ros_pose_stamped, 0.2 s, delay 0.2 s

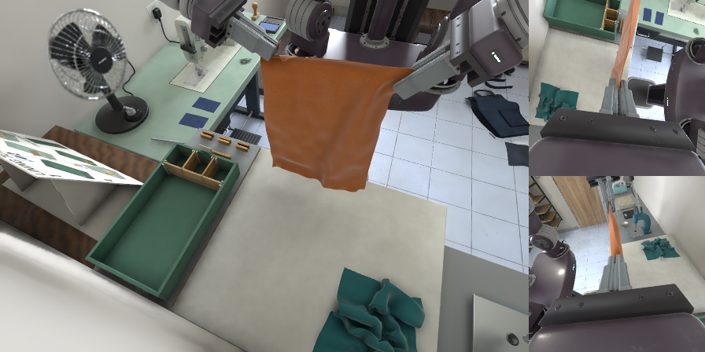R 426 -156 404, 4 91 -41, 100 -5 0, 2. L 431 73 394, 1 -58 -82, -100 -3 1, 6. Base. Camera 814 15 657, -49 -25 -84, -39 92 -4
right_pose: {position: {x: 0.4259, y: -0.1558, z: 0.4035}, orientation: {x: -0.607, y: -0.578, z: -0.393, w: 0.378}}
right_gripper: {position: 0.0017}
left_pose: {position: {x: 0.4312, y: 0.0727, z: 0.3942}, orientation: {x: 0.684, y: -0.664, z: 0.215, w: 0.214}}
left_gripper: {position: 0.0062}
base: {forward: 0.0000, left: 0.0000, turn_left: 0.000}

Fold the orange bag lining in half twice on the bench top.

right_pose: {position: {x: 0.3603, y: -0.1561, z: 0.3884}, orientation: {x: -0.622, y: -0.594, z: -0.368, w: 0.354}}
right_gripper: {position: 0.0000}
left_pose: {position: {x: 0.3659, y: 0.0708, z: 0.3868}, orientation: {x: 0.688, y: -0.672, z: 0.194, w: 0.191}}
left_gripper: {position: 0.0002}
